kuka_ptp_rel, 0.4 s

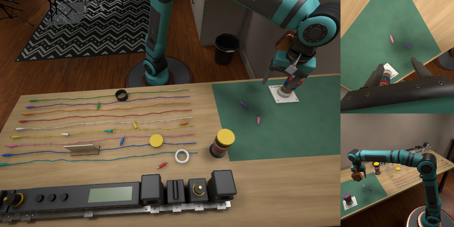R joints -48 12 87 0 82 -109, 543 530 952, -1 0 -100, -40 -92 0, 74. Base. Camera 961 160 1432, -52 -5 -85, -2 100 -5

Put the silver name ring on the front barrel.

PTP_REL {A1 7.72, A2 -1.65, A3 1.69, A4 -0.17, A5 -0.14, A6 -8.28}
